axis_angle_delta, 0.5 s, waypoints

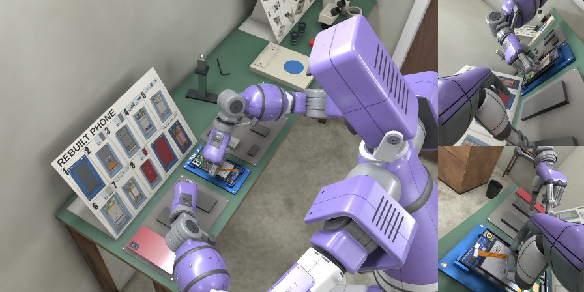R 500 36 23, 0 3 -100, -6 100 3, 3, tips 18 34 106, 18 60 108, 6 44 73, -10 41 66. L 520 194 58, 47 -27 -84, -31 84 -44, 55, tips 15 1 125, 15 -94 126, 6 -44 74, -10 -40 66. Base. Camera 87 708 1159, 32 -52 -79, -85 -53 0

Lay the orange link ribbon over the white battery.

right position: 1.2 0.1 1.0; gripper: 0.3; thumb: 0.0 0.0 0.0; index: 0.0 0.0 0.0; middle: 0.0 0.0 0.1; ring: 0.0 0.0 0.0
left gripper: 5.5; index: 0.0 0.0 0.0; middle: 0.0 0.0 0.0; ring: 0.0 0.0 0.0
base: 0.0 0.0 0.0
